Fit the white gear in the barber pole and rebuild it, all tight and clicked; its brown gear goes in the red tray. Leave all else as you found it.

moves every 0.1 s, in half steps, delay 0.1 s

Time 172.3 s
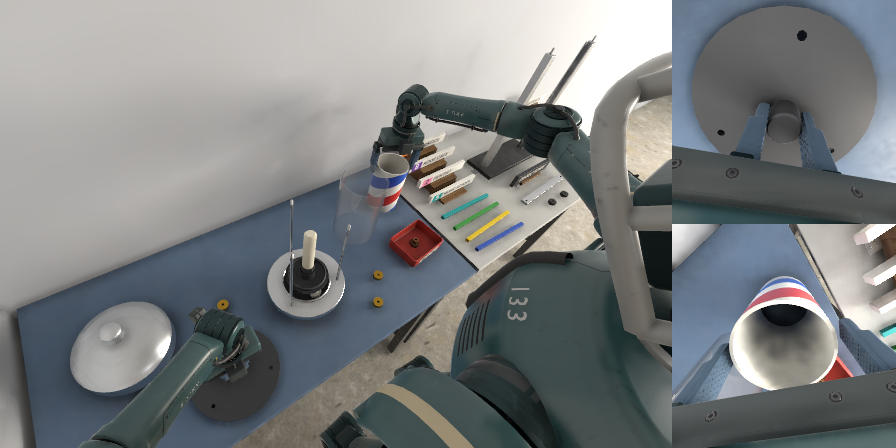C550 R561658431500600500597500526109e619586387 L473688296500600500582500557031e457597232

R500500500500502500483
hold
R500500500500500500500
hold
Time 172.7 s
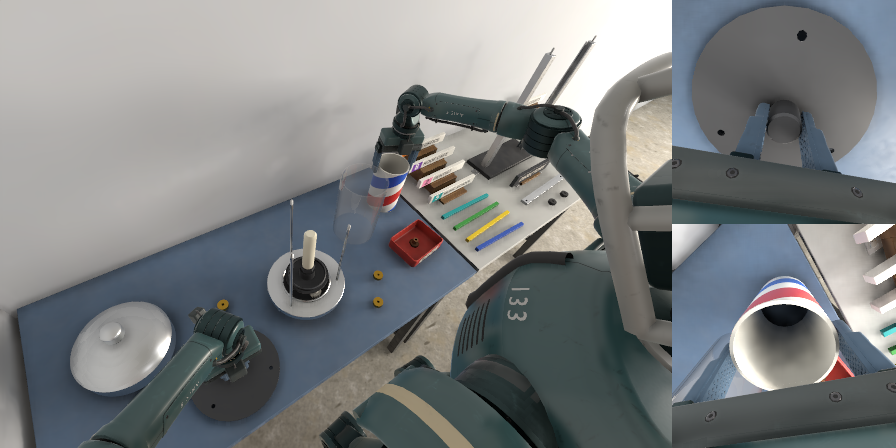C550 R561658431500600500597500526096e619586387 L473688296500600500582500557031e457597232

hold
R500500500500500500496
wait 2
R500474500e502480501
R500444500500498500500
R500414498500496500500
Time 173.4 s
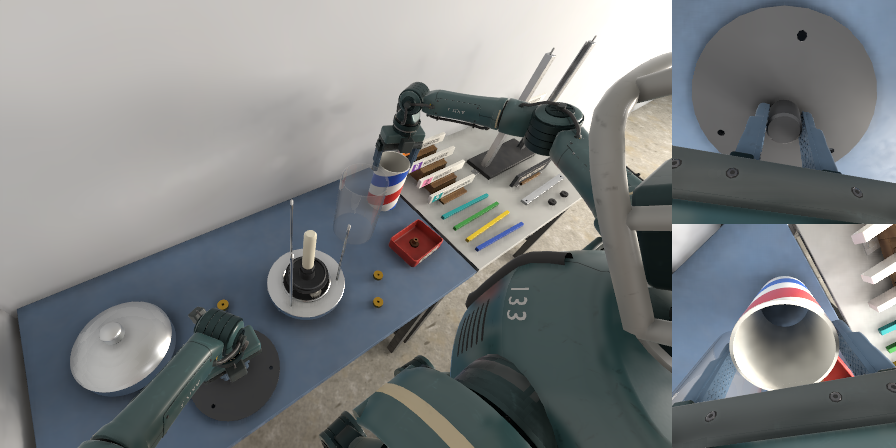C550 R561653431500600500597500526095e620582388 L473688296500600500582500557031e457597232

R500396498500494500500
R500388498500494500500
R501388496500494500500
R497390488500492500500
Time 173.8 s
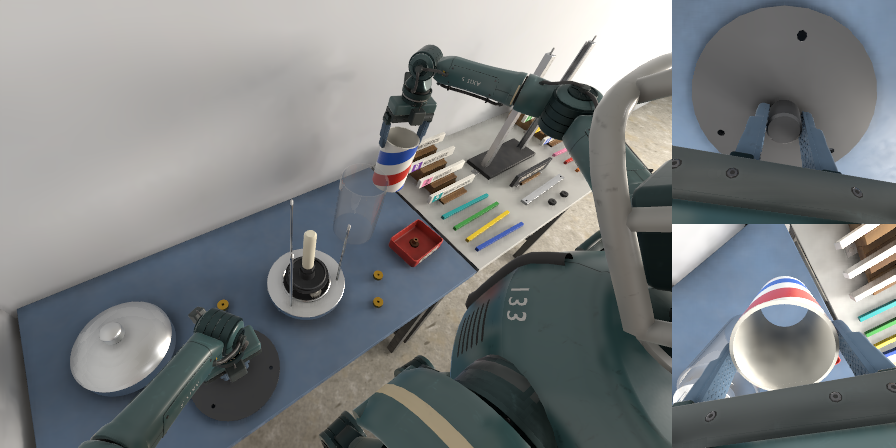C550 R561629431500600500595500530095e622572387 L473688296500600500582500557031e457597232

R495392481500492500500
R493396469500492500500
R489400455500492500500
R485412438500492500500e507452488
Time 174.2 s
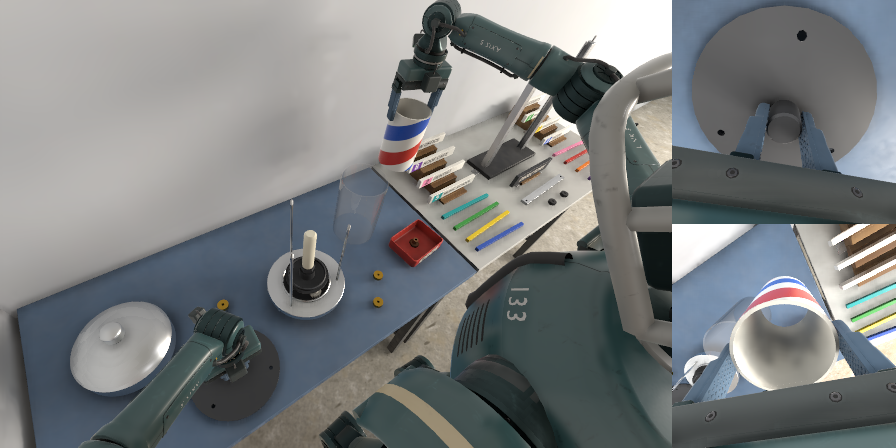C550 R559606424500600500593500536095e623562385 L473688296500600500582500557031e457597232

R480426425500492500500
R477446411500492500500
R475462401498492500500
R470474398498494500500
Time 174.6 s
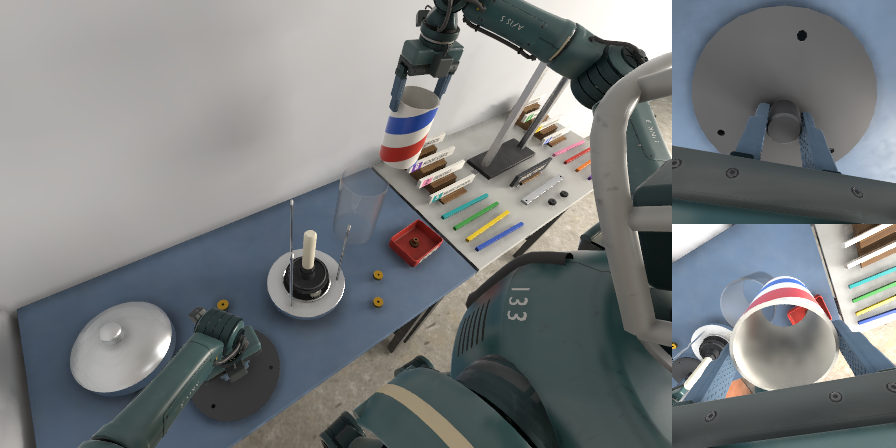C550 R554593405500600500591500542095e624554383 L473688296500600500582500557031e457597232

R464480398500494500500
R456482399500494500500
R448482403500494500500e458474485
R442482409498492500500e444472480
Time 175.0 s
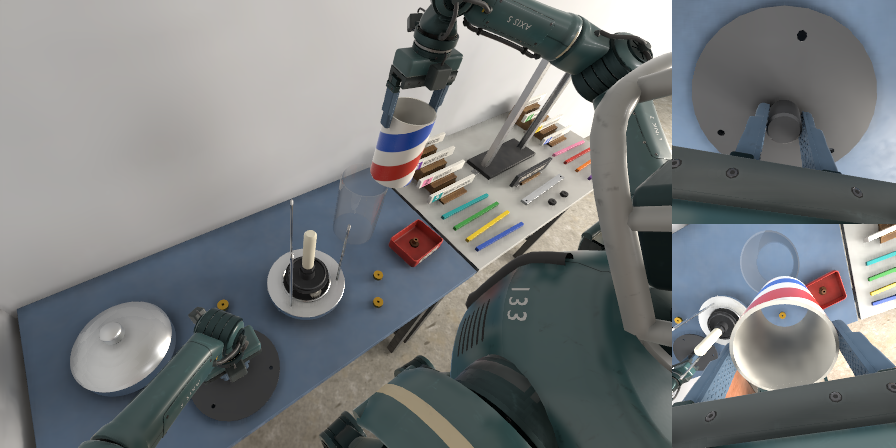C550 R545589383500600501589500546095e618550381 L473688296500600500582500557031e457597232

R434480413498492500500
R427480418500494500500
R422482424500494500500
R417482427500492500500
